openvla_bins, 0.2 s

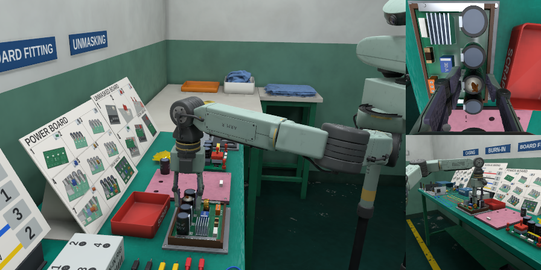R -40 175 964, -2 95 32, -99 -5 9, 43. Base. Camera 543, 1 -95 -32

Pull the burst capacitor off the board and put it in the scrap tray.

128 128 128 128 128 128 9 128 128 128
